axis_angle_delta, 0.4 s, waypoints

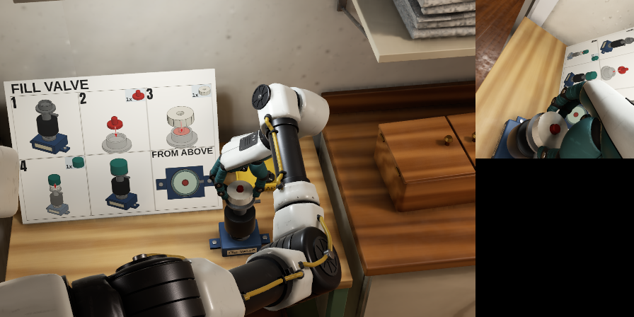R 464 -438 158, 1 1 -100, 41 91 1, 42, tips 15 19 124, 25 75 125, 6 75 125, -10 40 61, -21 40 55. Base. Camera -411 -112 1187, 66 -24 -71, -34 -94 0

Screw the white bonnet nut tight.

position: -0.1 -0.1 0.0; rotation: -0.12 0.07 -0.99 3.0; gripper: 2.7; thumb: 0.4 3.9 -1.4; index: -0.3 -2.2 -0.6; middle: -0.1 -2.2 -0.8; ring: 0.0 0.1 -0.4; little: 0.0 0.1 -0.3
base: 0.0 0.0 0.0
